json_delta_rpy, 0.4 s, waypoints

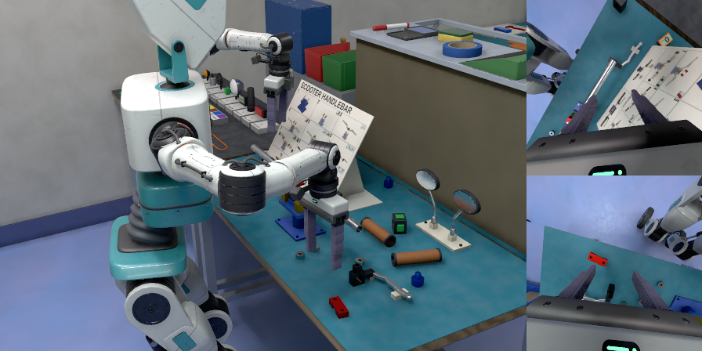R 371 -319 127, -1 0 -100, -38 92 0, 87. L 384 294 250, -6 8 -99, 55 83 3, 81. Base. Camera 40 -1574 930, 14 90 -41, 98 -17 -5

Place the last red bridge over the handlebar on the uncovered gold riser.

{"right": {"position": {"x": 22.1, "y": -52.5, "z": -65.7}, "rotation": {"roll": -0.2, "pitch": -0.5, "yaw": -16.9}}, "left": {"position": {"x": -8.0, "y": 7.9, "z": -1.2}, "rotation": {"roll": -1.4, "pitch": -1.9, "yaw": 12.9}}}
